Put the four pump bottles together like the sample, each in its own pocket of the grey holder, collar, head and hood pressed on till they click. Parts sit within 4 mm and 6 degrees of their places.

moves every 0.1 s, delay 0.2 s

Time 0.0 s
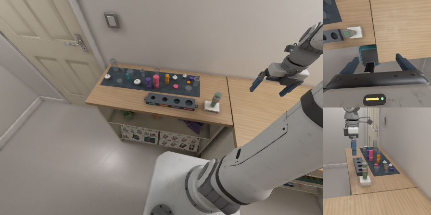C556 R612609340500600500598500478110e557517273

hold
B500500502
B500500507
B500500516
B500500527
R499500500 B500500537
B500501547
B500501557
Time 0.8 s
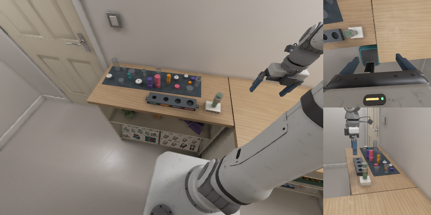C556 R611609340500600500598500478110e557517273

B500501567
R499500501 B500501576
B500502585
B501503592
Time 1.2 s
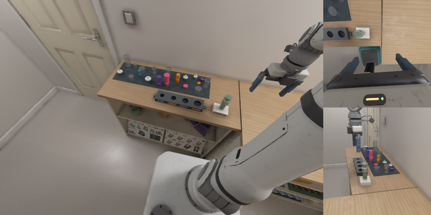C556 R611609340500600500598500478110e557517273

B501503599
B501504605
R499500501 B501505608
R499500501500499500500 B500505615
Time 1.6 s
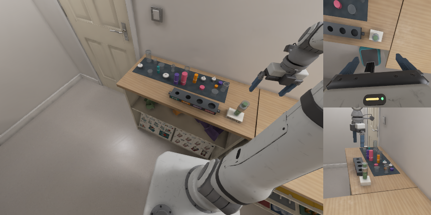C556 R611609340500600500598500478110e557517273

B501507619
B502509619
B500507618
B500508619
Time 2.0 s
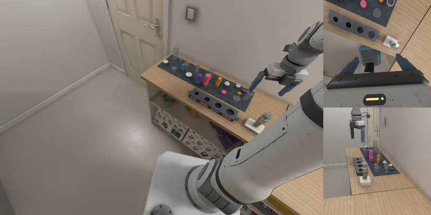C556 R611609341500600500598500479110e556517274

B503514611
B502512606
B500509605
B503514599
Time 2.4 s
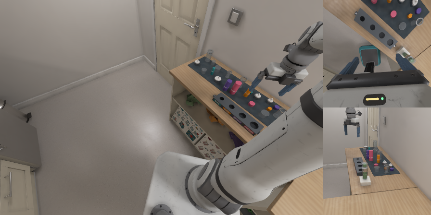C556 R611609341500600500598500479110e558517273

R496501505 B504517587
B500511578
B501514579
R500499500 B503518566
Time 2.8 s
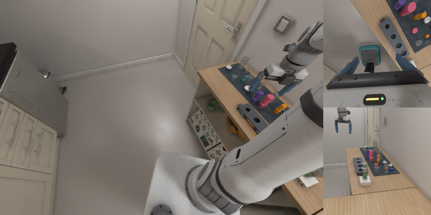C556 R612609340501600499598499479110e559517270

B500515560
B498515560
B499518550
B497518547
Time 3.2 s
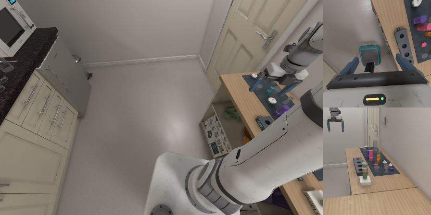C556 R611609340500600499598499479110e558517272

R500500500500501500500 B496518545
B496519537
B497520528
R499501502 B496520520
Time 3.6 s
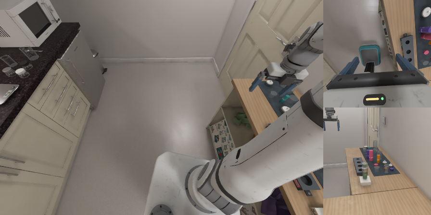C556 R611609340500600500598500478110e557517273

R502500498 B498520512
B502521508
B509521505
B517521499
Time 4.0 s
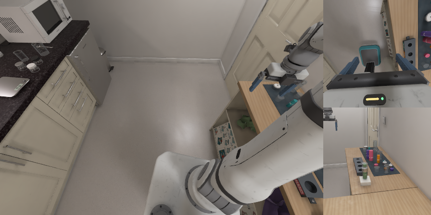C556 R611609340500600500598500478110e557517273

B524520494
R501501501 B530519493
B536519495
B541518496
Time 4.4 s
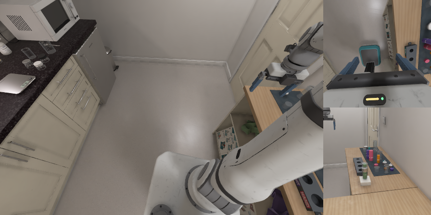C556 R611609340500600500598500478110e557517273

B544518498
B547517499
B549517500
B550517500
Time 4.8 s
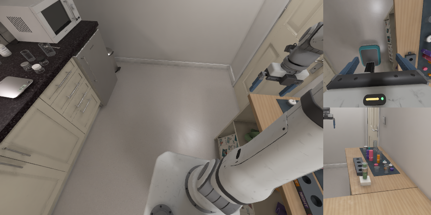C556 R611609340500600500598500478110e557517273

B549516500
B548516500
B545516499
B541516498
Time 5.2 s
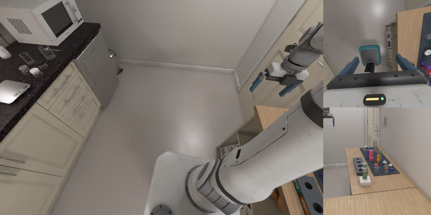C556 R611609340500600500598500478110e557517273

B536516496
B531516494
B525516493
B519516491
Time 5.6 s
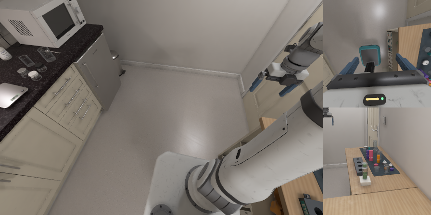C556 R611609340500600500598500478110e557517273

B511516487
R500499498
B501517481
B501516479
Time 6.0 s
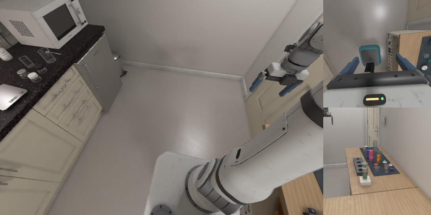C556 R611609340500600500598500478110e557517272

B501516471
R501501501 B502516461
B503515451
B504515439
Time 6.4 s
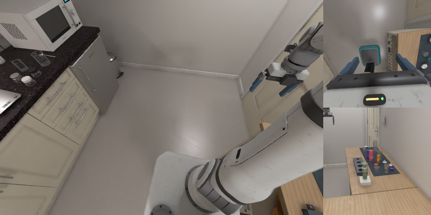C556 R611609340500600500598500478110e557517273

R501501500 B505514427
B506514417
R501499499 B506513405
R502500500 B506513396
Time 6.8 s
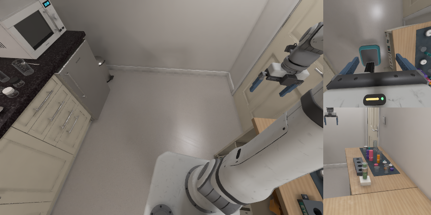C556 R612609340500600500598500478110e557517273

B506512388
B507510383
R501500500500501500500 B508509377
B507509372
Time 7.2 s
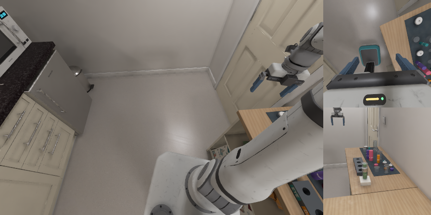C556 R612609340500600500598500478110e558517273

R499499499 B507507369
B508503370
B507504369
B506504368
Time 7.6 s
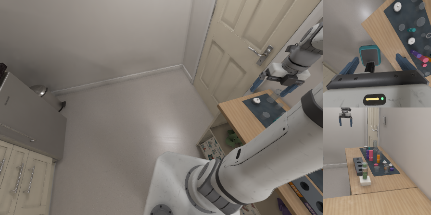C556 R612609340501600500597499477110e558517273

B509498379
B510497384
B505501391
B507496402
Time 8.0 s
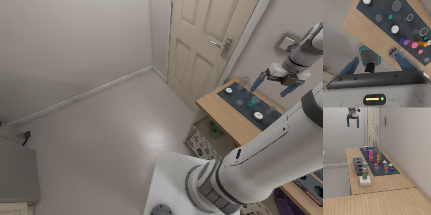C556 R613608340501600500597499477110e558517273

B508491416
B507493420
R496499499 B506494424
B508490439
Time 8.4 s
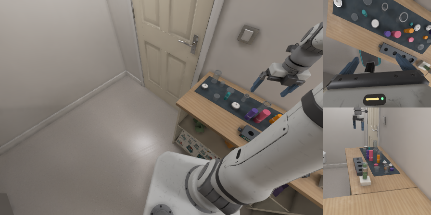C556 R612610339500600500597500477110e556517272

B506490449
R500501501500499500500 B503492458
B503490469
B501488481
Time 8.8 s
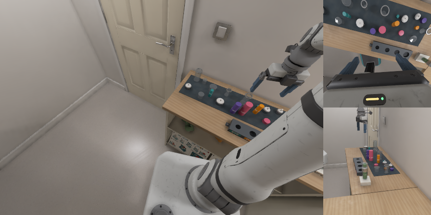C556 R611610339500600499597500477110e556517272

R502502502
R497499500
hold
hold
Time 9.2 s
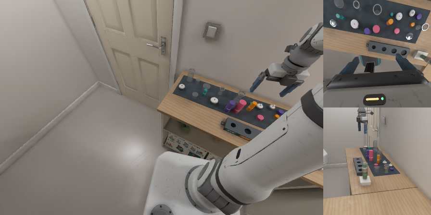C556 R612610340500600500598500478110e557517272

hold
hold
R500499499
hold
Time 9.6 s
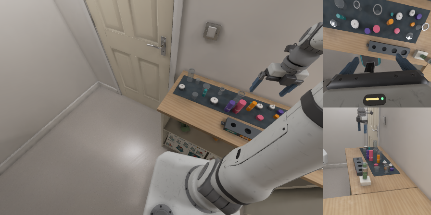C556 R612609340500600500598500478110e557517273

hold
R502498509502502499460 B500500500
R505496519504504499460
R508495532506506498460
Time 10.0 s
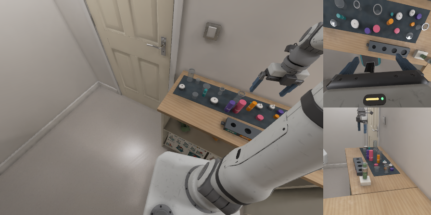C556 R612609340500600500598500478110e557517273

R509492537508507497460
R510490539509508497467
R510492540509508498500
R509494533508506498500
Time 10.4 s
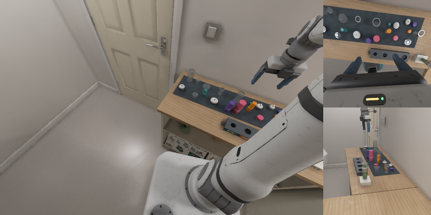C556 R614607351504600508595499470090e559518277

R506494523506504498500
R503495514504503499500
R503498510502502499500
hold
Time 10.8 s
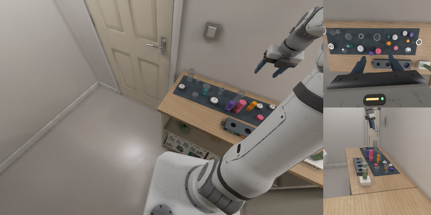C556 R618604365508598518592500461066e562520282

hold
hold
hold
R501506502500501501500
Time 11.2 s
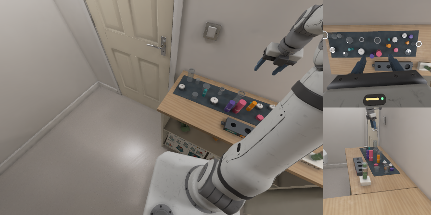C556 R619603368509598520592500460066e562521283

R502514505499501501494
R504523508497502502500
R505530510496502502500
R507537512495503502500
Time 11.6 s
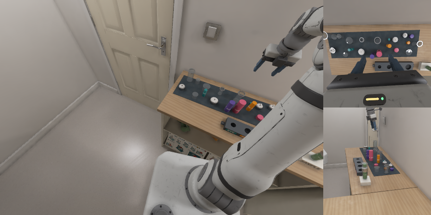C556 R619606369508598519591500459066e564521285

R507542514495504502500
R507545515494504503500
R508545514494504503500
R508544513495503503500
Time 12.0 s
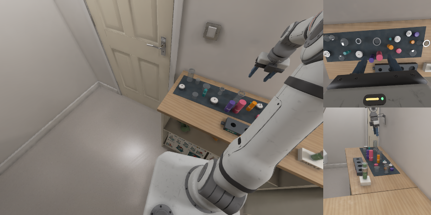C556 R622621373506599512589500455060e570527296

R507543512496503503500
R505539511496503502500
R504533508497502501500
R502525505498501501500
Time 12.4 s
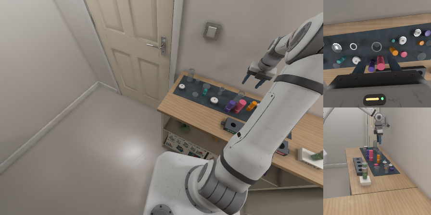C556 R625640379501600504587501451060e579538309

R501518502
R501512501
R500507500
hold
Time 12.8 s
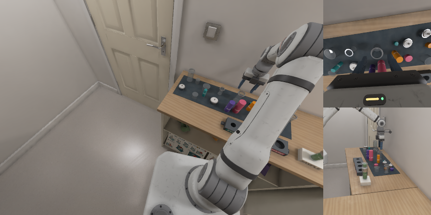C556 R626651382500600500586500449060e582545315

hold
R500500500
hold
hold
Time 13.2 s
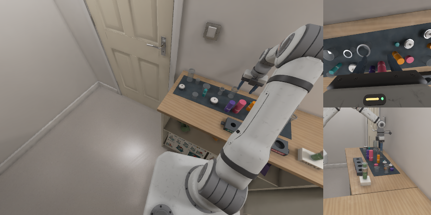C556 R626653382500600500586500449060e583546316

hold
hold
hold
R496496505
